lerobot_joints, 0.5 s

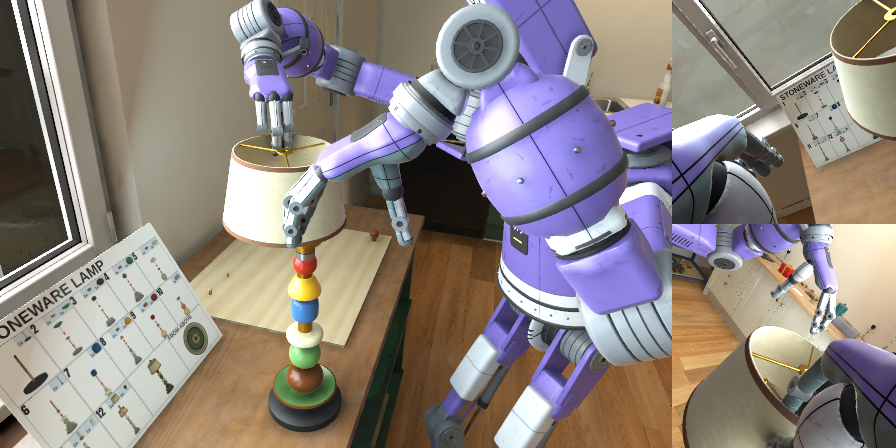R joints 123 41 -81 81 130 -75 -40, 497 -77 489, 1 17 -99, 9 98 17, 0, tips 16 39 124, 23 54 125, 6 53 125, -10 37 60. L joints 94 47 -31 102 75 -105 17, 493 230 482, 0 0 -100, -91 42 0, 96, tips 15 12 123, 21 -106 124, 4 -106 125, -13 -107 122. Torso joints 492. Base. Camera 675 669 722, -31 -84 -44, -94 34 3
{"right_j1.pos": 123.4, "right_j2.pos": 40.9, "right_j3.pos": -80.7, "right_j4.pos": 81.3, "right_j5.pos": 129.6, "right_j6.pos": -74.6, "right_j7.pos": -39.9, "right_grip.pos": 0, "right_thumb_x.pos": 15.7, "right_thumb_y.pos": 39.3, "right_thumb_z.pos": 123.8, "right_index_x.pos": 23.2, "right_index_y.pos": 53.6, "right_index_z.pos": 125.0, "right_middle_x.pos": 5.7, "right_middle_y.pos": 53.4, "right_middle_z.pos": 125.2, "right_ring_x.pos": -9.8, "right_ring_y.pos": 36.7, "right_ring_z.pos": 60.3, "left_j1.pos": 94.4, "left_j2.pos": 47.1, "left_j3.pos": -30.7, "left_j4.pos": 102.1, "left_j5.pos": 74.8, "left_j6.pos": -105.1, "left_j7.pos": 16.7, "left_grip.pos": 100, "left_thumb_x.pos": 15.1, "left_thumb_y.pos": 12.0, "left_thumb_z.pos": 123.1, "left_index_x.pos": 21.1, "left_index_y.pos": -105.7, "left_index_z.pos": 124.2, "left_middle_x.pos": 4.0, "left_middle_y.pos": -106.2, "left_middle_z.pos": 125.3, "left_ring_x.pos": -12.5, "left_ring_y.pos": -106.9, "left_ring_z.pos": 121.5, "t1.pos": 491.7, "forward.pos": 0.0, "left.pos": 0.0, "turn_left.pos": 0.0}

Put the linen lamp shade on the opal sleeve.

{"right_j1.pos": 120.4, "right_j2.pos": 42.5, "right_j3.pos": -80.7, "right_j4.pos": 84.2, "right_j5.pos": 128.2, "right_j6.pos": -71.9, "right_j7.pos": -40.2, "right_grip.pos": 0, "right_thumb_x.pos": 17.4, "right_thumb_y.pos": 55.6, "right_thumb_z.pos": 117.0, "right_index_x.pos": 21.5, "right_index_y.pos": 45.0, "right_index_z.pos": 121.6, "right_middle_x.pos": 5.4, "right_middle_y.pos": 44.6, "right_middle_z.pos": 120.4, "right_ring_x.pos": -9.8, "right_ring_y.pos": 36.7, "right_ring_z.pos": 60.4, "left_j1.pos": 94.3, "left_j2.pos": 47.1, "left_j3.pos": -30.7, "left_j4.pos": 102.2, "left_j5.pos": 74.8, "left_j6.pos": -105.1, "left_j7.pos": 16.6, "left_grip.pos": 100, "left_thumb_x.pos": 15.1, "left_thumb_y.pos": 12.0, "left_thumb_z.pos": 123.1, "left_index_x.pos": 21.1, "left_index_y.pos": -105.7, "left_index_z.pos": 124.2, "left_middle_x.pos": 4.0, "left_middle_y.pos": -106.2, "left_middle_z.pos": 125.3, "left_ring_x.pos": -12.5, "left_ring_y.pos": -106.9, "left_ring_z.pos": 121.5, "t1.pos": 491.8, "forward.pos": 0.0, "left.pos": 0.0, "turn_left.pos": 0.0}
